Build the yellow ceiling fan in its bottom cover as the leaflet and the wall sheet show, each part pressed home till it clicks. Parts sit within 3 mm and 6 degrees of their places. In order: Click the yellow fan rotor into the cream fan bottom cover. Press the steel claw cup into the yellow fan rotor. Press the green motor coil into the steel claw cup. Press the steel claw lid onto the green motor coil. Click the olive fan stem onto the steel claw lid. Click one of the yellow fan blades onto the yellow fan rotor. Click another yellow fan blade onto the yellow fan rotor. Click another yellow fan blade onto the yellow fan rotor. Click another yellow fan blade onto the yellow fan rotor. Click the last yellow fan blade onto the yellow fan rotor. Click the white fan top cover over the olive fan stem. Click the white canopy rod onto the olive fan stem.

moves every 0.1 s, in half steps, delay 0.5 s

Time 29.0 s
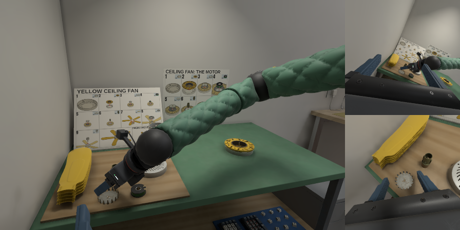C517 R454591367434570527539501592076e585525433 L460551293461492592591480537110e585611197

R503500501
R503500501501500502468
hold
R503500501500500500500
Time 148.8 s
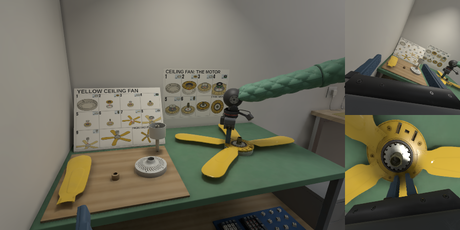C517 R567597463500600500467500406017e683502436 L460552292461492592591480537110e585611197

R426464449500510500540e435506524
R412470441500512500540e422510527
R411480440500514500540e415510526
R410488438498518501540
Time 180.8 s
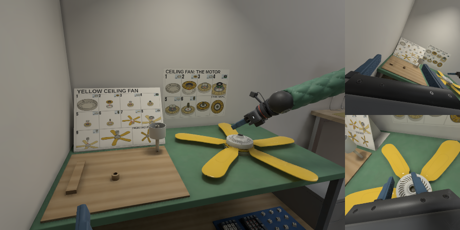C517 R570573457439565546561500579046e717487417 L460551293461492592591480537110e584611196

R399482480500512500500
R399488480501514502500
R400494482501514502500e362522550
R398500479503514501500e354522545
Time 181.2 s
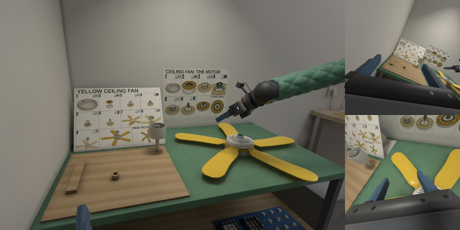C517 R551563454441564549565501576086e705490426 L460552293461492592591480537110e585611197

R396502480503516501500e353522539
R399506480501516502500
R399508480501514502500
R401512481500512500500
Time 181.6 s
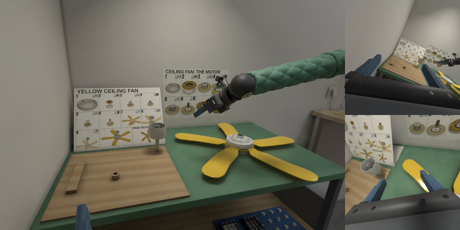C517 R529558450446564554571501570092e681495438 L460551293461492592591480537110e585611197

R417518483500510500500
R429522485501508502500
R453522489
R475516494
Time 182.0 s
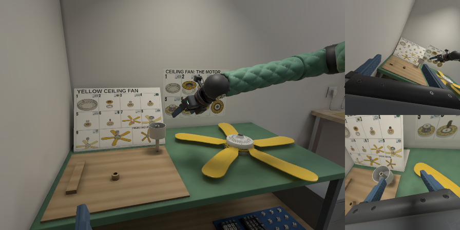C517 R510558446451563560577500563092e654499445 L460551293461492592591480537110e585611197

R492508498
R500502500500500500500
hold
hold
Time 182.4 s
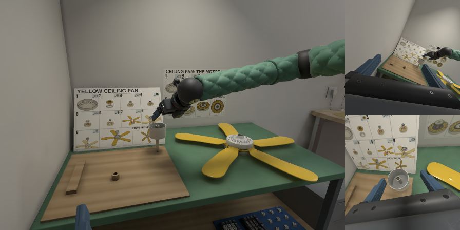C517 R488562442456563564583500556092e631505447 L460551293461492592591480537110e585611197

R499508506
R495518510
R493532516
R493540516e472512496
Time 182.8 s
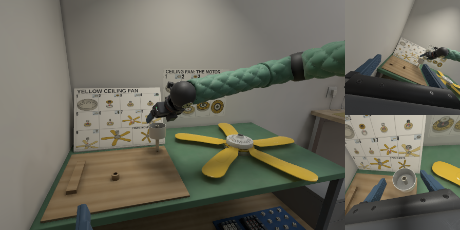C517 R484564441457563565583500556092e627506446 L460551293461492592591480537110e585611197

R496540509
R500536504
R504532500
R503524501
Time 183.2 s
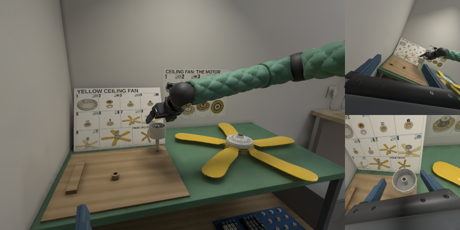C517 R483566442457563565583500556092e626507446 L460551293461492592591480537110e585611197

R503514501
hold
hold
R503500501500500500467
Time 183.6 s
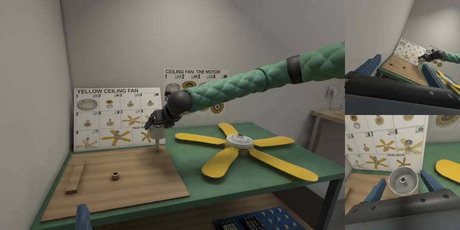C517 R482574444457563565583500556092e624510446 L460551293461492592591480537110e585611197

hold
hold
hold
R502498499
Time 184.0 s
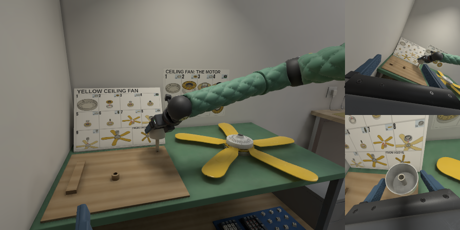C517 R482577444457563565583500556092e624511445 L460551293461492592591480537110e585611197

R502490499
R503478501
R504462500
R504450500
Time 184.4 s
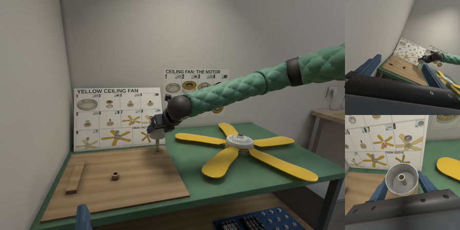C517 R482577444457563565583500556074e624511445 L460551293461492592591480537110e585611197

R503456501
R503470501
R503486501
hold
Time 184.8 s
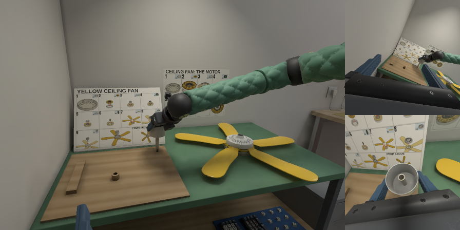C517 R482574444457563565583500556074e624511445 L460551293461492592591480537110e585611197

hold
hold
R511492498
R520484497
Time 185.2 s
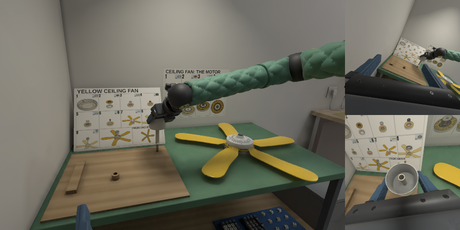C517 R482566444457563565583500556074e625507446 L460551293461492592591480537110e585611197

R537468496
R554458492
R576448491
R590450489e562466502
R599456489
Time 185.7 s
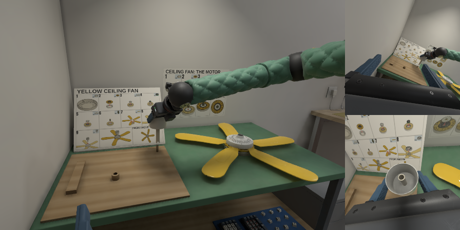C517 R483564444457563565583500555074e626506446 L460551293461492592591480537110e585611197

R602462486
R608474485
R609484487
R609496487
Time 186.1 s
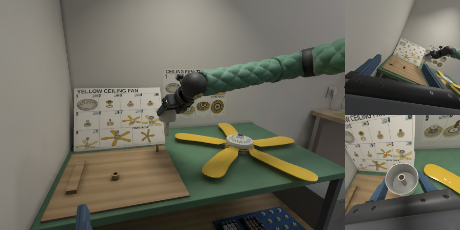C517 R495555442457563565583500556074e637502447 L460551293461492592591480537110e585611197

R609502487
R608510485
R605514484
R596522488
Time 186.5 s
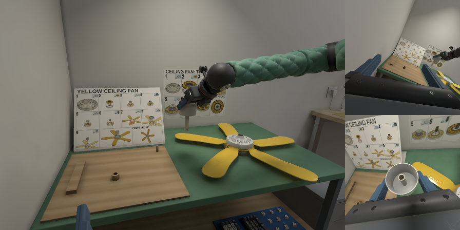C517 R514548439457563565583500556074e657497445 L460551293461492592591480537110e585611197

R579526491
R553524495
R532518494
R513510499
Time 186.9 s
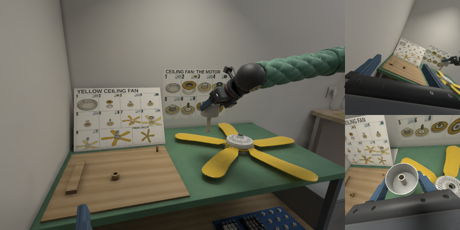C517 R539548436457563565583500556074e680494439 L460551293461492592591480537110e585611197

hold
hold
hold
hold
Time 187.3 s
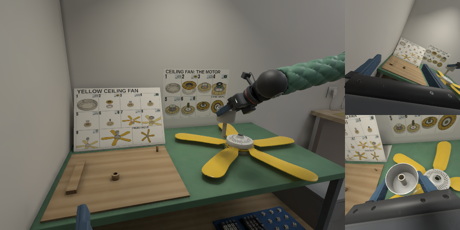C517 R553553434457563565583500556074e696493431 L460551293461492592591480537110e585611197

R513502506501498502500
R527504516505498504500
R545504531509500506500
R565506544512500509500
R581506558516500511500
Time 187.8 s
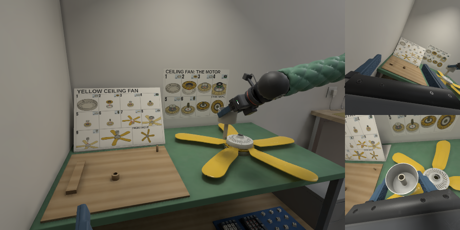C517 R554554434457563565583500556074e697493430 L460551293461492592591480537110e585611197

R588508563517500513500
R586508560517500513500
R576508552515500509500
R551514537511500507500
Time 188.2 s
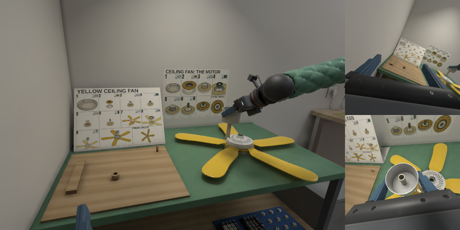C517 R560554438455559567583500556074e704492427 L460551293461492592591480537110e585611197

R530524522
R514526508
R507524503
R503516501
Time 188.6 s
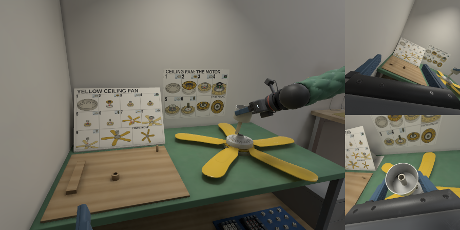C517 R577556451450546573583500556074e721486414 L460551293461492592591480537110e585611197

R503514501
R503512498
R502510499
R502508499
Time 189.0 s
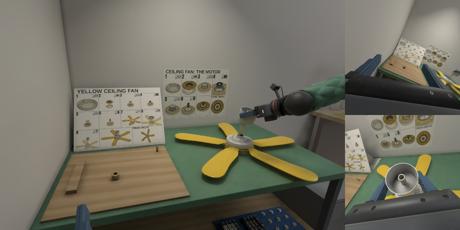C517 R582560455449543575583500556074e725484410 L460551293461492592591480537110e584611197

R502506499
R503504498
R506502499
R507502500
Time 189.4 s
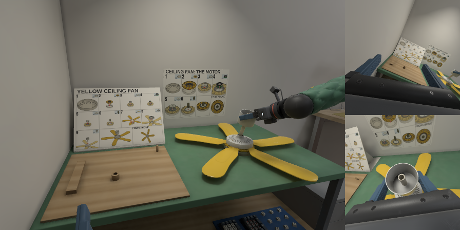C517 R582562454449543575583500556074e724484411 L460551293461492592591480537110e584611197

R508502502
R507502500
R505502497
hold
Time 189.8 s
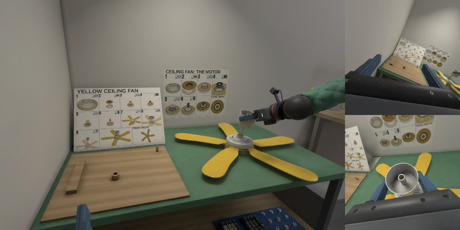C517 R582563454449542575583500556074e723485412 L460551293461492592591480537110e585611197

R502502496
R502502499496500498500
R499502503493500497500
R498502508491500494500
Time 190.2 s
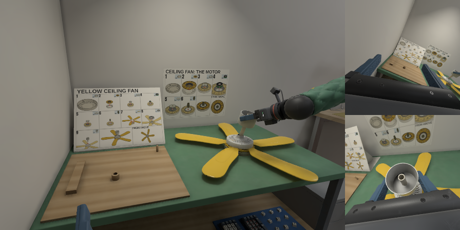C517 R583563454449542575583500556074e724484411 L460551293461492592591480537110e585611197

R496502509489500493500
R497502511489500493500
R496502509490500495500
R496502509490500495500
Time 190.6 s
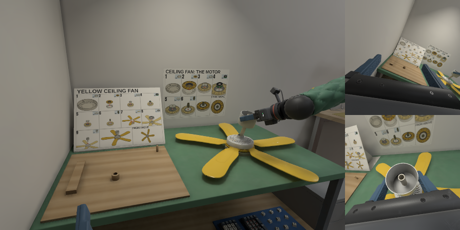C517 R583563454450544575583500556074e724484411 L460551293461492592591480537110e585611197

R495500510490500492500
R495500510490500492500
R496500509489500493500
R498502508491500496500
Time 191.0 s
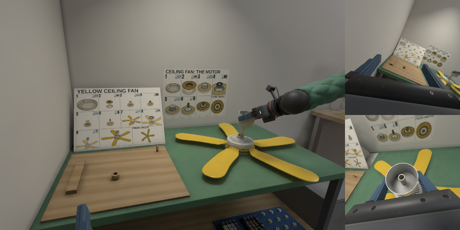C517 R581563456452551571583500556074e723484412 L460551293461492592591480537110e585611197

R499504506493500497500
R500508504
R500510504
hold
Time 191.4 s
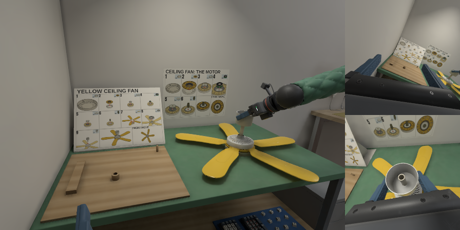C517 R580563458455559567583500556074e722485413 L460551293461492592591480537110e585611197

hold
hold
R503508501
R503514501500500500500
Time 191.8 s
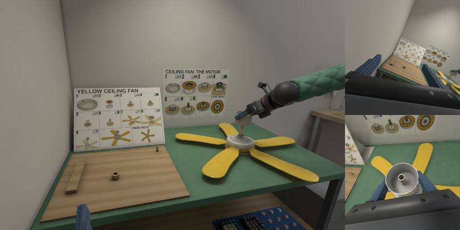C517 R579564459456563564583500556074e721485414 L460551293461492592591480537110e585611197

R503520501499500498500
R503520501496500498500
R503524501
R503528501493500497500
R503528501
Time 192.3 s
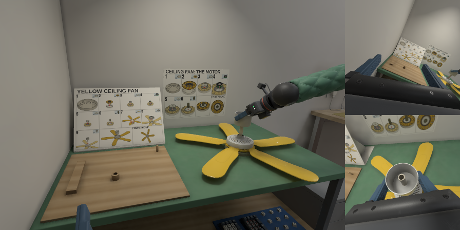C517 R579565459456563564583500556074e721485414 L460551293461492592591480537110e585611197

hold
R506522501494500499500
R504516502497500499500
R503508501497500499500
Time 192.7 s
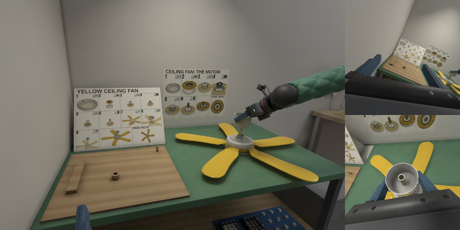C517 R579566459457563564583500556074e720486415 L460551292461492592591480537110e585611197

R503500501500500500500
R503494501
R503490501
R503488501
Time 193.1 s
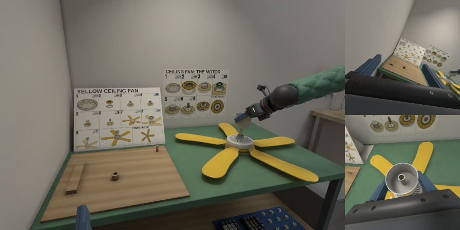C517 R579566459456563564583500556074e720486415 L460552293461492592591480537110e585611197

hold
hold
hold
R503508501
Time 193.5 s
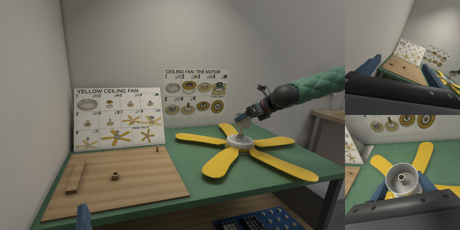C517 R579566459456563564583500556074e720486415 L460552293461492592591480537110e584612197

R502514499500500500519
hold
hold
R504502500
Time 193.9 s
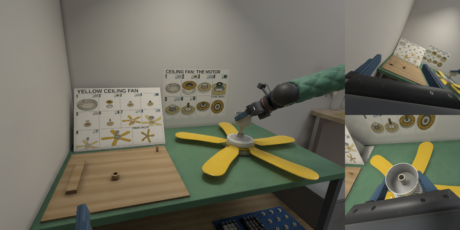C517 R579565459456563564583500556074e721485414 L460551293461492592591480537110e584611197

R504502500
R507496496
R512484488500500500518
R519462477498500501500e521494480 Le496500493
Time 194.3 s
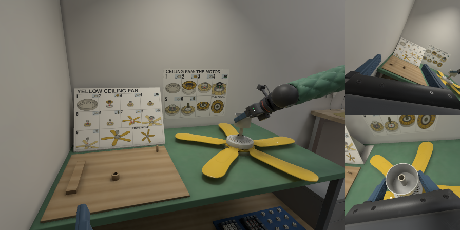C517 R579566459457563564583500556090e720485415 L460551293461492592591480537110e584611197

R525442468496500498500
R528420462492500495500
R530412461489500493500
R525418468488500491500
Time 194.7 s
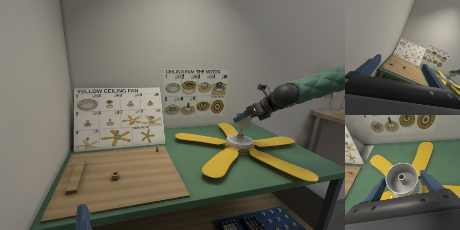C517 R579565459457563564583500556103e720485414 L460551293461492592591480537110e585611197

R521428473489500493500
R515448482491500496500
R512468488493500497500
R507488496
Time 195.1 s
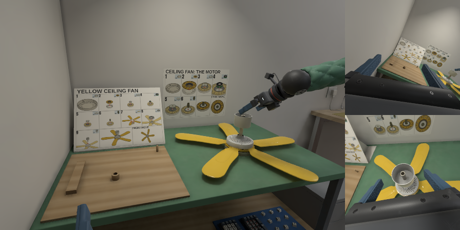C517 R584552452458566562583500556110e727482408 L460551293461492592591480537110e585611197

hold
hold
hold
hold
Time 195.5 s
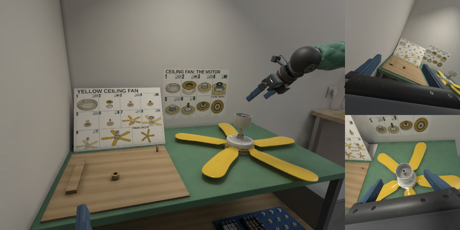C517 R587538447461572557583501556110e733479402 L460551293461492592591480537110e584611197

hold
hold
hold
hold
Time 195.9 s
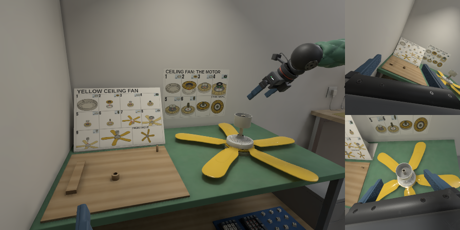C517 R588537446462573556583500556110e733479401 L460551293461492592591480537110e584611197

hold
hold
hold
hold
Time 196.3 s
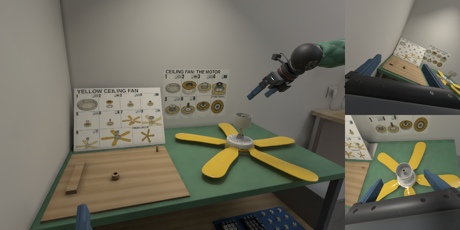C517 R588537446462573556583500556110e733479401 L460551293461492592591480537110e584611197

done
